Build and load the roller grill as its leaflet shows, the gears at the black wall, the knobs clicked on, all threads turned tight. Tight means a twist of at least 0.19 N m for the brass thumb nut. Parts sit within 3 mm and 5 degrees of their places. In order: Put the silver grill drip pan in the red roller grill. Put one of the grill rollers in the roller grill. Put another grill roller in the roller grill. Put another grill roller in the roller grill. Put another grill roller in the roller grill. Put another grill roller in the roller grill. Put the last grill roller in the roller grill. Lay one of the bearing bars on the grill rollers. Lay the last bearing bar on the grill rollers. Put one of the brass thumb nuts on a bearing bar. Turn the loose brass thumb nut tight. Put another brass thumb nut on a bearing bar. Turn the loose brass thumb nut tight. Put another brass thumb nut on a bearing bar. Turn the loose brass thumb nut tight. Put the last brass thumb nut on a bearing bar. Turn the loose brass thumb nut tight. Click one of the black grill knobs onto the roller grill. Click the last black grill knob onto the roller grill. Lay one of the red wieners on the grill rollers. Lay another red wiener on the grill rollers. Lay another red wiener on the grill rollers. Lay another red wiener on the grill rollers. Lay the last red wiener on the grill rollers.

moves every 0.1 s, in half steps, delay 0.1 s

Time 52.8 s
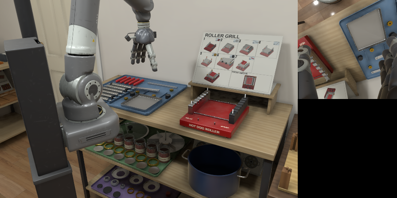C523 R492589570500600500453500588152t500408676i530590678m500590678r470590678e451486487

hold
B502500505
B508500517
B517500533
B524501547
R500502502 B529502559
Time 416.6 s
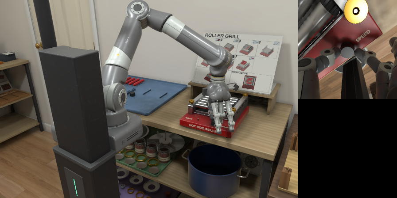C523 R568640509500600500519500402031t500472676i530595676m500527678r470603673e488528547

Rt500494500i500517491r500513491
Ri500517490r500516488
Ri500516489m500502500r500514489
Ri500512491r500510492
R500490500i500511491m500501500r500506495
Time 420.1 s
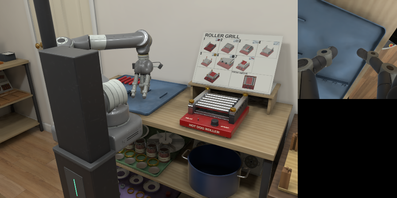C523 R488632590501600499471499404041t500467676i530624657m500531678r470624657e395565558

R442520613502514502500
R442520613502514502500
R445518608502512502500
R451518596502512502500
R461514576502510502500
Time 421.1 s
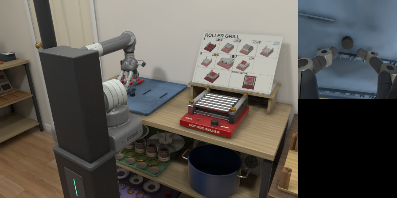C523 R468639630500600500455500411041t500467676i530624657m500531678r470624657e395584565

hold
R500508500
R500520498
R500532498
R502540498
R502540500
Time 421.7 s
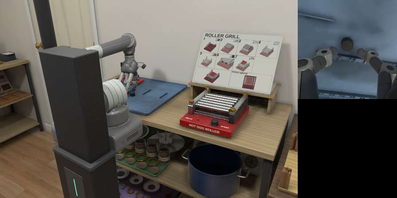C523 R468643630500600500455500410041t500467676i530624657m500531678r470624657e395587565

R500532500
R500518500
hold
R500502500
hold
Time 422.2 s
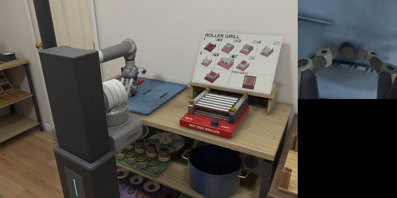C523 R468650630500600500455500410041t500467676i530624657m500531678r470624657e394592565

hold
Rt500504500m500496500
hold
Rt500504500m500496500
Rt500504500m500496500
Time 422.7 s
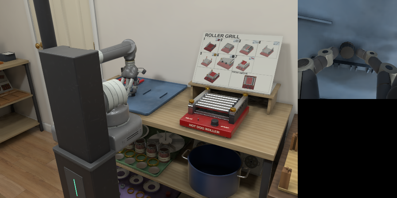C523 R468650630500600500455500410036t500469675i530624657m500528678r470624657e394592565

Rt500504500m500496500
Rt500504500m500496500
Rt500504500m500496500
Rt500504499i500499501m500492498r500499501
Rt500513496i500496504m500479492r500494505
Rt500521491i500493506m500466484r500493506
Rt500523490i500491507m500465483r500492506
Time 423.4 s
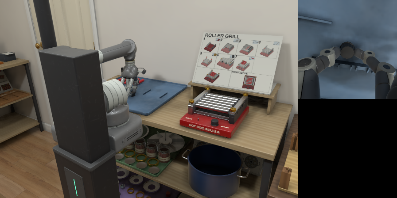C523 R468650630500600500455500410027t500473676i530624658m500523678r470623658e394592565

Rt500524490i500490507m500465483r500492506
Ri500493505r500492506
Rr500492505
Ri500501499r500492505
R502488498r500492505
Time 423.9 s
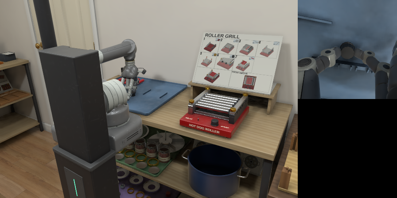C523 R468650630500600500455500410025t500475675i530606671m500523677r470611668e394592565

R503472495r500492505
R516460478500504500500r500492505
R537456453500510500500
R557458431500512500500
R566460418498514500500e510462500
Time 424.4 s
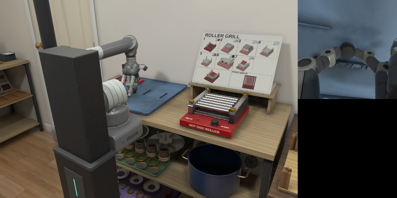C523 R472642625500600500452500412025t500475675i530603673m500523677r470599675e394585564

R571464411498516500500
R573466409498516500500
R573468409498516500500
R575468408498516500500
R575470408498516498500
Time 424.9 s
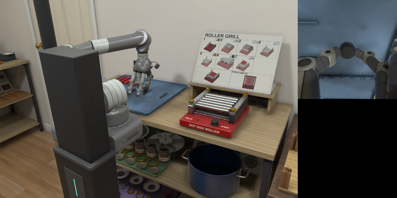C523 R490633600499600501440500420025t500475675i530603673m500523677r470598675e399574565

R575472408498516498500
R572474407498516498500
R574474407498516498500
R575474408500516500500
R577476408500516500500
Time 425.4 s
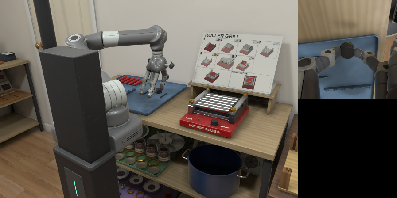C523 R510625575500600500429500430025t500475675i530603673m500523677r470598675e412562568

R576480406498518498500
R574484407498518498500
R574486407498516498500
R576490406498516498500
R576496406498516498500
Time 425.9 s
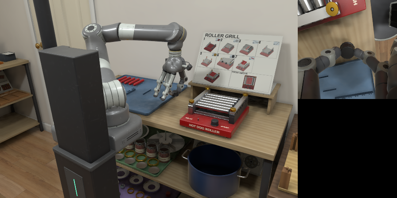C523 R529620549499600501419500442025t500475675i530603673m500523677r470598675e434552572

R577502408500516498500
R570512414500516498500
R561522424498514498500
R544528448497510497500
R525530472
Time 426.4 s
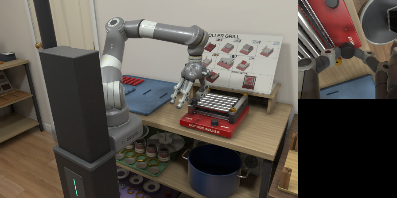C523 R549623522499600500411499455025t500475675i530603673m500523677r470598675e466548572

R510524490500502498500
hold
R500502500
hold
hold
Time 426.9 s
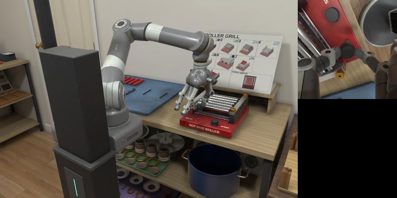C523 R551627520500600500410500456025t500475675i530603673m500523677r470598675e468550572

R500510500
R500526500
R500536502500500498500
R500540502
R500534500
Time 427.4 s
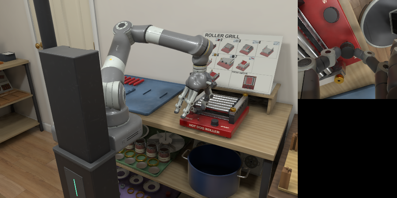C523 R551633520500600500410500456025t500475675i530603673m500523677r470598675e469554575

R500524498
R500518500
R500514500
R500510500
hold
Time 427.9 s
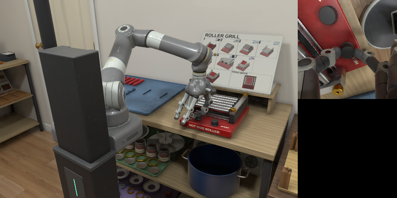C523 R551639520501600500410500456025t500475675i530603673m500523677r470598675e470557576

hold
R500500500
R500504500
R500510500
R500514500
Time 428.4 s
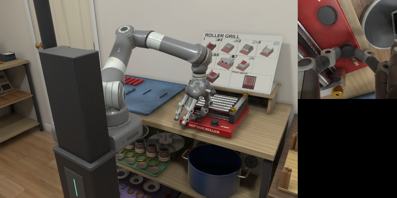C523 R551640520501600500410501456025t500475675i530603673m500523677r470598675e470557576

R500516500
R500516500
R500520500
R500520500
R498518500
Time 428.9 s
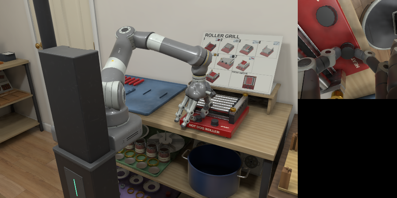C523 R551642520501600500410501456024t500475674i530603673m500523676r470598675e471558577

R498510500
R498502500
R498496500
R498492500
R500492500
hold
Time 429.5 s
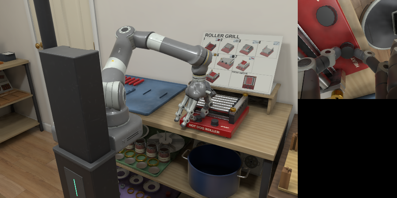C523 R551641520500600500410500456025t500475675i530603673m500523677r470598675e471558576

hold
Rt500512496i500503498m500481493
Rt500499500i500501500m500499500
Rt500498500m500501500
Rt500498500m500502500
Rt500497499m500503499
Rt500495500i500506496m500505500r500507496
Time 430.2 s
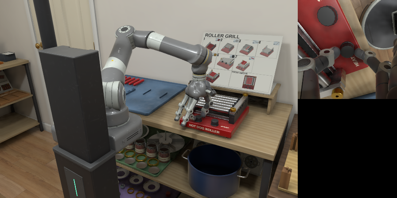C523 R551640520501600500410501456030t500472675i530603673m500526678r470598675e471557576

Rt500495500i500513491m500505500r500515491
Rt500496501i500516488r500516490
Ri500514489r500514490
Ri500510492r500512491
R500490500i500506495r500510492
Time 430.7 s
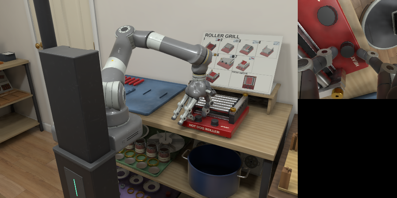C523 R551640520501600500410501456040t500467676i530619661m500531678r470615665e471557576

R500472500r500507494
R493454504i500501499
R484436510i500503497m500501501
R480436512r500504497
R482452510
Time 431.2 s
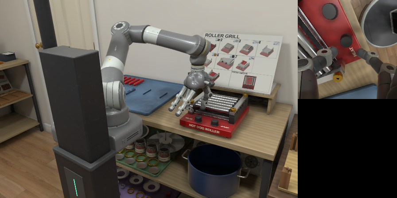C523 R549628522501600500410501456041t500467676i530622659m500531678r470621660e466552574

R490472508r500503497
hold
R500498500
hold
hold
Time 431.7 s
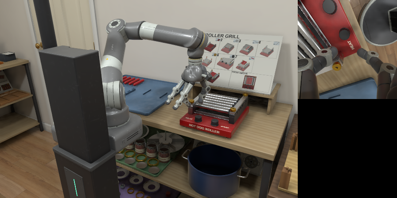C523 R547623523501600500410501456042t500467676i530622659m500532678r470625657e461549573

B497500500
B488500500
B475500500
R497498497500500500500 B462500500
B452500500
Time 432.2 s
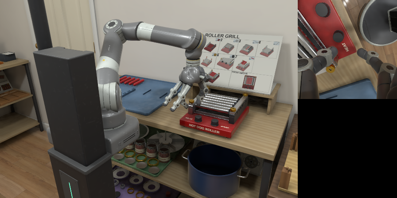C523 R541623515500600500410500456042t500467676i530622659m500532678r470625657e455549565

B445500500
B440500500
B438500500
B439500500
B444500500
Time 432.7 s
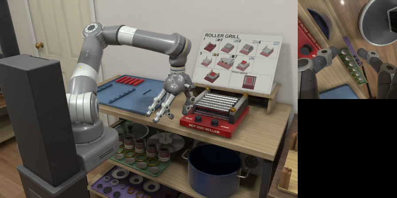C523 R523623492500600500410500456042t500467676i530622659m500532678r470625657e439549545

B452500500
B461500500
B473500500
B486500500
B496500503
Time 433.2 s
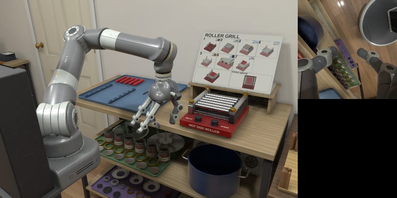C523 R509623475501600500410501456042t500467676i530622659m500532678r470625657e424549525

B500500509
B501500517
B500500526
B500500534
B500500541
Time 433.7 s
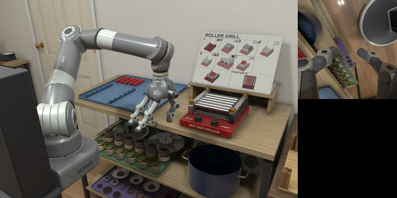C523 R506623483500600500414500450042t500467676i530622659m500532678r470625657e417549525

B501500548
R498500502 B500500555
B500500561
B500500566
B500500571
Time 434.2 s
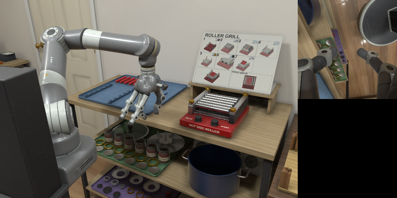C523 R494623500500600500425500434042t500467676i530622659m500532678r470625657e401549526

B500500575
B500500578
B500500580
B500500581
B500500581
